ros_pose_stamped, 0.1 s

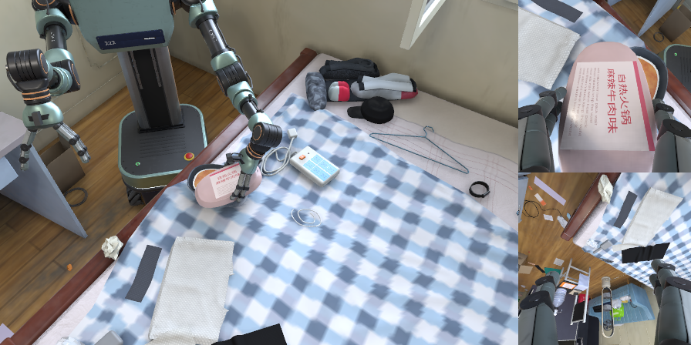R 737 -168 470, 50 0 -87, 0 100 0, 126, tips 0 -75 146, 12 74 147, -12 74 147. L 632 274 142, -1 -50 -87, -100 -7 5, 123, tips 0 75 145, 12 -61 147, -12 -68 148. Camera 1536 213 1309, -62 10 -78, 18 98 -1
right_pose: {position: {x: 0.7367, y: -0.1684, z: 0.4698}, orientation: {x: 0.001, y: 0.966, z: 0.000, w: 0.257}}
right_gripper: {position: 0.1261}
right_thumb: {thumb_x: 0.0000, thumb_y: -0.0749, thumb_z: 0.1456}
right_index: {index_x: 0.0115, index_y: 0.0736, index_z: 0.1467}
right_middle: {middle_x: -0.0115, middle_y: 0.0736, middle_z: 0.1467}
left_pose: {position: {x: 0.6316, y: 0.2741, z: 0.1415}, orientation: {x: 0.710, y: -0.655, z: 0.171, w: 0.194}}
left_gripper: {position: 0.1231}
left_thumb: {thumb_x: 0.0000, thumb_y: 0.0755, thumb_z: 0.1450}
left_index: {index_x: 0.0115, index_y: -0.0611, index_z: 0.1474}
left_middle: {middle_x: -0.0115, middle_y: -0.0683, middle_z: 0.1477}

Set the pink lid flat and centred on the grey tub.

right_pose: {position: {x: 0.7368, y: -0.1686, z: 0.4698}, orientation: {x: 0.001, y: 0.966, z: 0.000, w: 0.257}}
left_pose: {position: {x: 0.6132, y: 0.2652, z: 0.1316}, orientation: {x: 0.654, y: -0.697, z: 0.186, w: 0.227}}
left_gripper: {position: 0.1084}
left_thumb: {thumb_x: 0.0000, thumb_y: 0.0613, thumb_z: 0.1494}
left_index: {index_x: 0.0115, index_y: -0.0437, index_z: 0.1495}
left_middle: {middle_x: -0.0115, middle_y: -0.0612, middle_z: 0.1505}
